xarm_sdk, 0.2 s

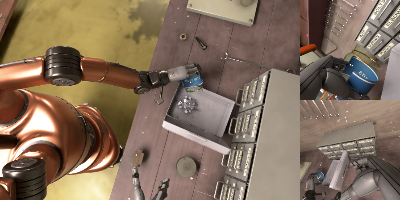R 341 -362 383, 63 64 -44, 48 -77 -42, 81, tips 13 -10 103, 18 89 104, 3 90 105, -11 90 102. L 678 -165 120, 66 -22 -71, -67 25 -70, 73, tips 14 5 105, 17 -80 105, 3 -80 106, -10 -81 102. Camera 389 -297 1015, 10 16 -98, 82 -57 -1
right.set_servo_cartesian([341.1, -362.0, 383.5, -135.9, -52.4, -5.3])
right.set_gripper_position(850)
right.move_thumb(12.5, -10.3, 103.3)
right.move_index(17.8, 89.0, 104.3)
right.move_middle(3.3, 89.6, 105.3)
right.move_ring(-10.6, 89.9, 102.2)
left.set_servo_cartesian([677.6, -165.3, 119.8, -135.6, 0.8, -109.5])
left.set_gripper_position(769)
left.move_thumb(13.6, 5.2, 104.6)
left.move_index(17.3, -80.3, 105.3)
left.move_middle(3.2, -80.3, 105.7)
left.move_ring(-10.4, -81.3, 102.0)

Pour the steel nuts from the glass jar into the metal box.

right.set_servo_cartesian([340.9, -361.9, 383.6, -136.0, -52.4, -5.2])
left.set_servo_cartesian([680.6, -159.9, 120.2, -136.7, -7.8, -105.9])
left.set_gripper_position(613)
left.move_thumb(13.3, -30.4, 105.2)
left.move_index(17.7, -59.4, 106.8)
left.move_middle(3.3, -70.7, 105.3)
left.move_ring(-10.6, -74.9, 102.7)
